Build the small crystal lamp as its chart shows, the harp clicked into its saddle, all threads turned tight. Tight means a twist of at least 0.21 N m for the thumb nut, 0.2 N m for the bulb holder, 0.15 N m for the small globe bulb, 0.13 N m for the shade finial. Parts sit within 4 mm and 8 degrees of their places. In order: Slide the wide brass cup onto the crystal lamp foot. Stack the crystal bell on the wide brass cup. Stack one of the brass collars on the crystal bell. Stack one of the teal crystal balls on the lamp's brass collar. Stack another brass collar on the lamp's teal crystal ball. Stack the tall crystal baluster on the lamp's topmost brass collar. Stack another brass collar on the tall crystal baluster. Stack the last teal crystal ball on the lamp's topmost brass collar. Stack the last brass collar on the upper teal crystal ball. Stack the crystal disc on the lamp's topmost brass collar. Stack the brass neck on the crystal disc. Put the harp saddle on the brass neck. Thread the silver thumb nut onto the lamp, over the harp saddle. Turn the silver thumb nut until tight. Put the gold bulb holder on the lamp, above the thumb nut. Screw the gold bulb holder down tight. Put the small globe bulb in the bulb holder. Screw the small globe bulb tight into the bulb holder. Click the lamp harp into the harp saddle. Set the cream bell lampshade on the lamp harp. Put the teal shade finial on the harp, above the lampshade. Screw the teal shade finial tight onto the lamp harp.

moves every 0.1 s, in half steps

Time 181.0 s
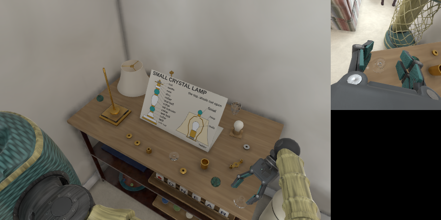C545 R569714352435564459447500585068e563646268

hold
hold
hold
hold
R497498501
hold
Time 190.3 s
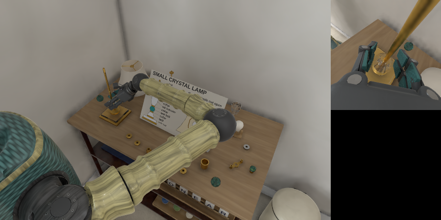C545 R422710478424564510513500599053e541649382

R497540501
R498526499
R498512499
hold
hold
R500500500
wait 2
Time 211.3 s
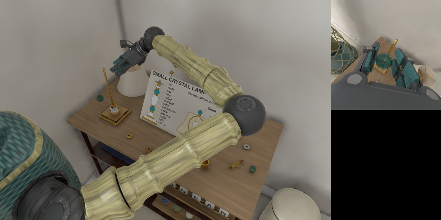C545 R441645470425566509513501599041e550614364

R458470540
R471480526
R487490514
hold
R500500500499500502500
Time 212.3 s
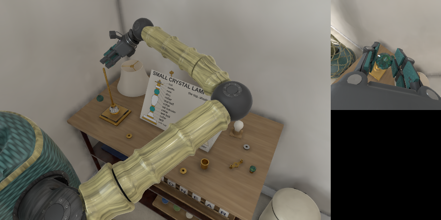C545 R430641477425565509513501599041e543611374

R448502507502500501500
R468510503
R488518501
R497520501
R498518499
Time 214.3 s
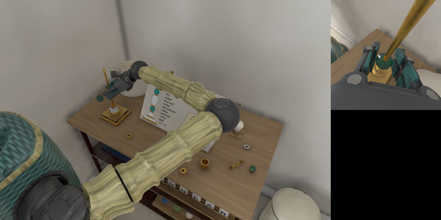C545 R422693478424564509513501599041e542636381

R500562500
R500542500
R500526500
R501512498
hold
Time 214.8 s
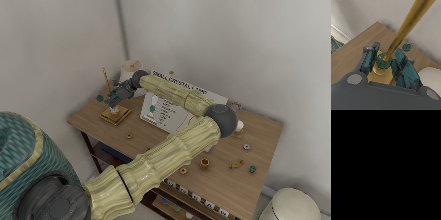C545 R422704478424564510513500599041e542642382

hold
R500500500
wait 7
R500500500500500500517
hold
hold
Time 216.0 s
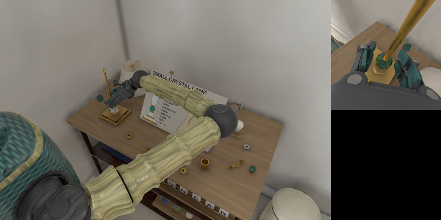C545 R423704478424565510513500599058e542642382

hold
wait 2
R521494498
R545490492500500500497
R565492479
R570500461500500500493
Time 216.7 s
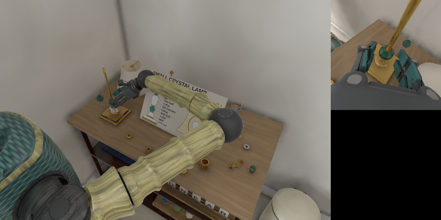C545 R429702476424565510513500599055e546643376

R559514437
R544528417500500500495
R532536405e539506423
R524538403
R518536407
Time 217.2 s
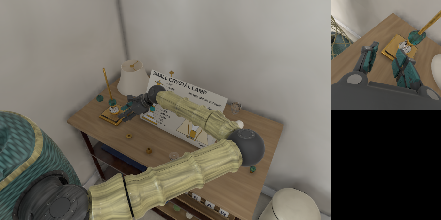C545 R443709453424564511514500599046e558645354

R516532415
R514522436
R508516458
R501508478
hold
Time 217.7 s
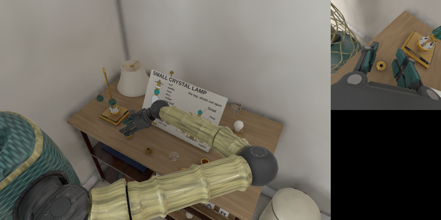C545 R446715438424564510513500599046e562647341

hold
R499500502
R500504500
R500522500
R499538502
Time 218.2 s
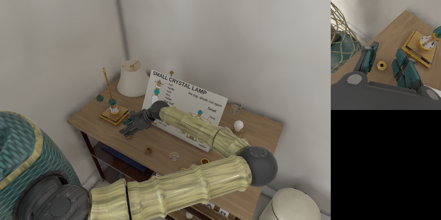C545 R446717437424564510513500599046e562648342

R501544503
R501538503
R500524500
hold
R500502500
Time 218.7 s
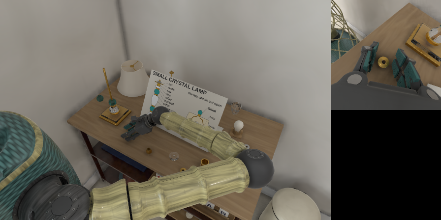C545 R446725438424564510513500599046e561652343

R498500499500500500472
hold
hold
hold
hold
hold
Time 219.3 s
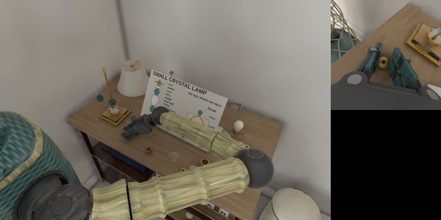C545 R446725438424564510513500599028e561652343

R500480500
R499456502
R497432507
R494416513
R493406521
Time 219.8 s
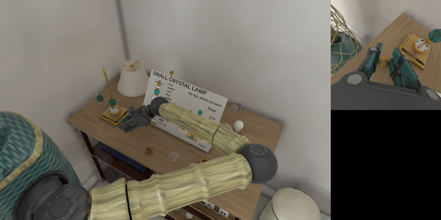C545 R445709440424565510513500599028e562645343

R490402526
R489402530
R486404531e489446524
R487404534e489450524
R485404537e485452528
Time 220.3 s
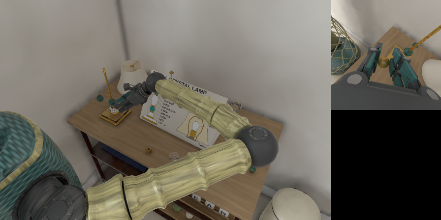C545 R442682448424565510513500599028e560632348

R484408541e484456530
R484410545
R484410550
R483414552
R478416554
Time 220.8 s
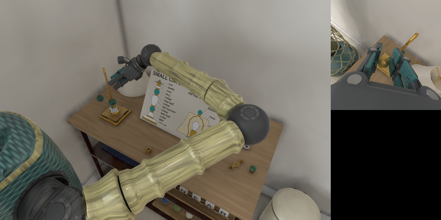C545 R439660460424565510513501599028e554620358

R474422556
R469434558
R469448554
R474462543
R481476529
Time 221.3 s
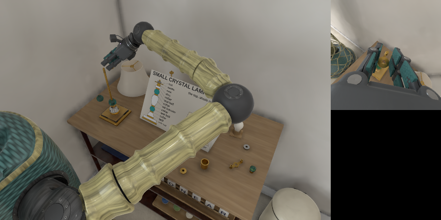C545 R431643475424565509513501599028e545612372

R490490513
hold
R500500500
hold
R496500500
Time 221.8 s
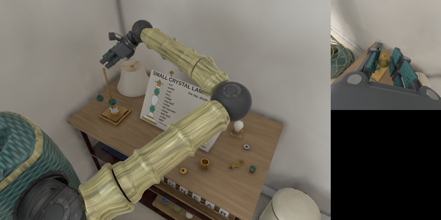C545 R430643477424564510513500599028e544612373

R481500503
R467500505
R463504505
R467506505
R481510503e491496509
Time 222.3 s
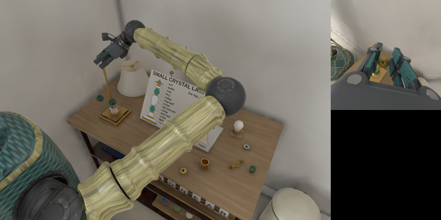C545 R423644478424565510513500599028e541611377

R494516499
R498516499
R500512500
R500508500
hold
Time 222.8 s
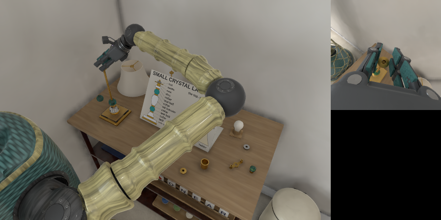C545 R422647478424564510513500599028e540612378

hold
hold
R498518499
R498540499e505514502
R499562502e507524503
R500576500e507534503
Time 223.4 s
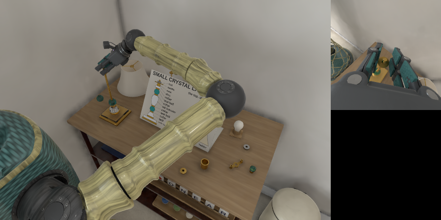C545 R422655478424564510513500599028e541615379

R500586500e504540506
R500586500e504542506
R498586499e504546506
R500586500e502540505
R500584500e499542508
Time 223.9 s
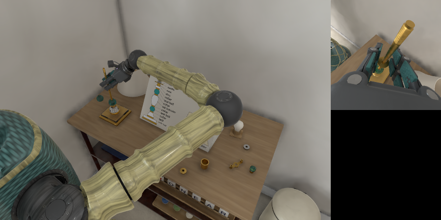C545 R422679478424564510513500599028e542627380

R500578500e499542506
R500564500
R500548500
R498532499
R500522500
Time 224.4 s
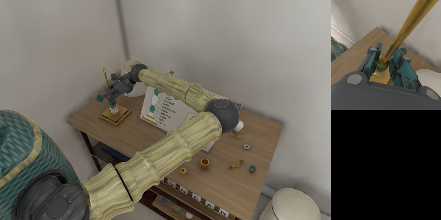C545 R422694478424564510513501599028e542636382

hold
hold
R500500500
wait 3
R498502499
R498504499
hold
hold
R500500500
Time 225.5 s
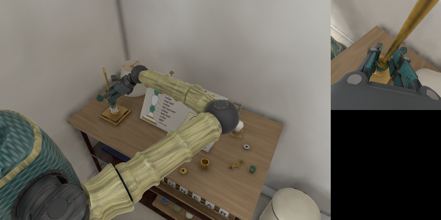C545 R422696478424564510513500599028e542637382

hold
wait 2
R498500499500500500517
hold
hold
R499500502
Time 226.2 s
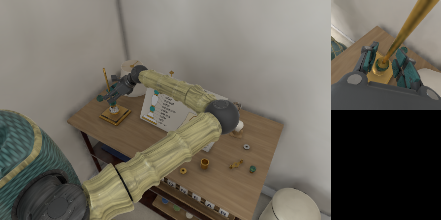C545 R422696478424564510513500599046e542637382

hold
R500500500
hold
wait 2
R521496498
R545490494500500500503
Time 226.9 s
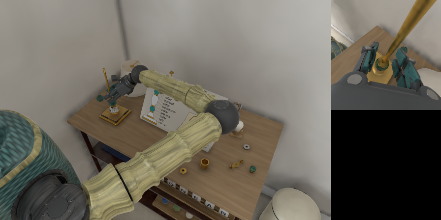C545 R424696478424565510513500599046e543637381

R569478489500502500500
R582464489500504500507
R588450489500504500500
R589444488500504500505
R587440487500506500500e533470438
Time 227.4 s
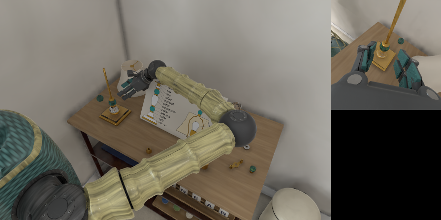C545 R446686474424564513517500599058e552634366

R587438487498508499505
R587440487498506499500
R588442489500506500504
R588442489500508500500
R590442490500508500503
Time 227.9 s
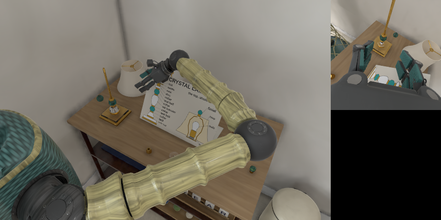C545 R468671471425564518523500597067e559627349

R591448493500510500500
R595454499498512499500
R598460502498514499500
R600466508500518500500
R602472513500520500500
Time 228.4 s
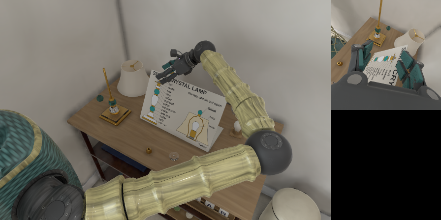C545 R497657470429564527536501593071e563624337

R604478517500522500500
R604486518500524500500
R604494518501526498500
R604506517501526498500
R603520516500526500500
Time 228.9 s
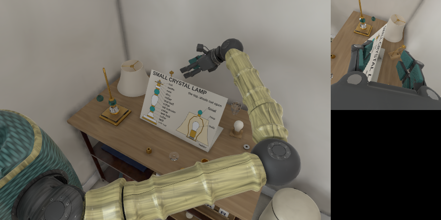C545 R526654474436564543556500583071e564623330

R601534515500524500500
R597546509501522498500
R590556505501522498500
R582566502500522500500
R579572501500520500500
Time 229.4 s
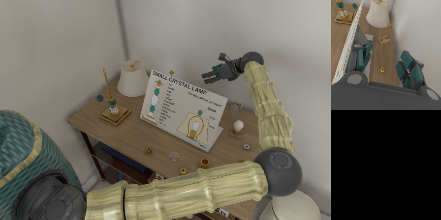C545 R550665476445564554571501571071e565629326

R577576500501518498500
R577576500501518498500
R577576500501518498500
R575574499498518499500
R573574498498518499500
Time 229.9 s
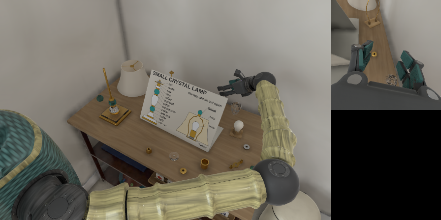C545 R574688475456565563582501557071e566638325

R568570500501516498500
R562562499501514498500
R546546501500512500500
R530530501501510498500
R515516500
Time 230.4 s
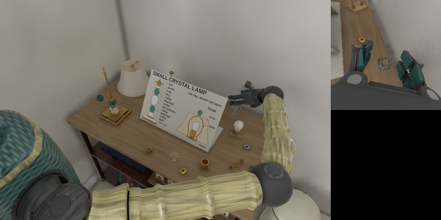C545 R589703475464564568589501547071e566645326

hold
R497498501500500500500
hold
R497500501
R496512505
R495526511
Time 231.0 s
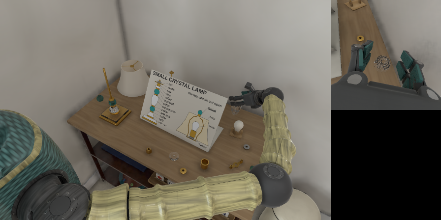C545 R590704475465564568589500546071e566646327

R495538511
R498544505e497514512
R497538501
R497526501
R498514499
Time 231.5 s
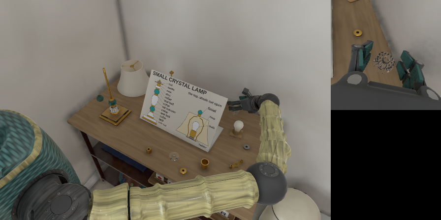C545 R589714477465564568589500546071e565650330

R498506499
hold
hold
R500498500500500500472
hold
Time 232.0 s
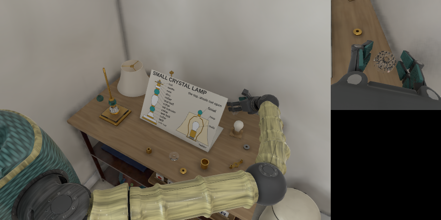C545 R589715477465564568589500546070e565650330

hold
R497500501
hold
hold
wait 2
R497476501
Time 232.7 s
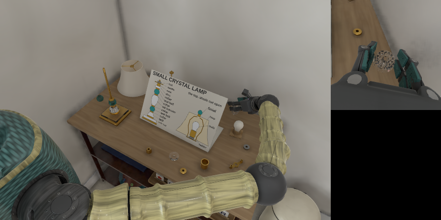C545 R589715477465565568589500546054e565650330

R493450501
R477424503500496500500
R454412505500490500500
R435412508500488500500
R423418509500486500500
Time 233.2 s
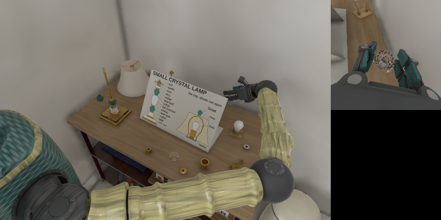C545 R581697478461565566586500551054e566641327

R419418509500484500500
R418418511500484500500
R418420511500484500500
R418420511500484500500
R417420509499486502500
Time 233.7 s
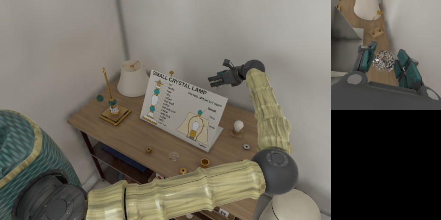C545 R557674481452565559577500563054e565632329

R415422508499484502500
R413426509502484501500
R409430507502484501500
R406434504500484500500
R403440500500484500500
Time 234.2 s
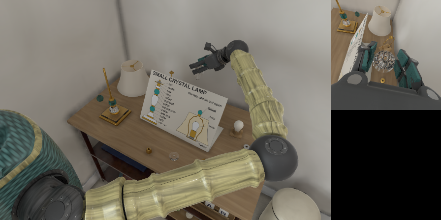C545 R532655483443565551567500574054e563623333

R400446499500484500500e490468522
R398450498500484500500e489470524
R396454497500482500500e488476526
R395460494499482502500e488478527
R394462492499484502500
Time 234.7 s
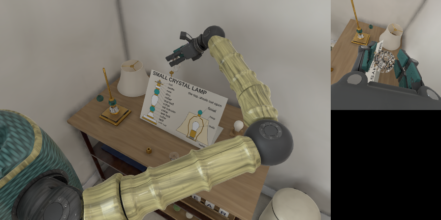C545 R504643482436565542555501583054e560615339

R393466489500484500500
R392468486502482501500
R390470485502480501500
R393476484500482500500
R392480482500482500500
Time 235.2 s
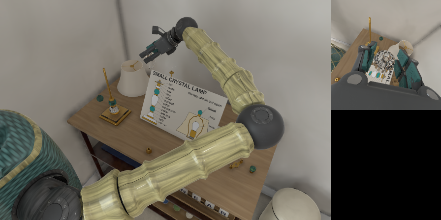C545 R474636479430565531541500591054e556610348

R391482479499480502500
R391482479499480502500
R399486481500482500500
R410486481500484500500
R430488486500486500500
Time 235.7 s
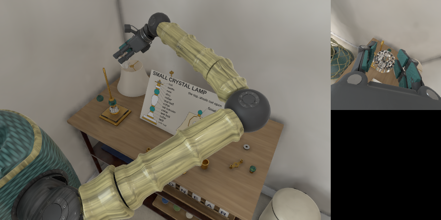C545 R449633474426565519526501597054e551607359

R454492490500492500500
R478496495501496503500
hold
R500498500500500500500
hold
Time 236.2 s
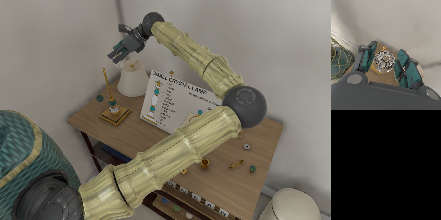C545 R443632473425564517522500598054e549607362

R496498500
R481498503e491490509
R464498508e485486519
R451498511e481488527
R447500511e477486531
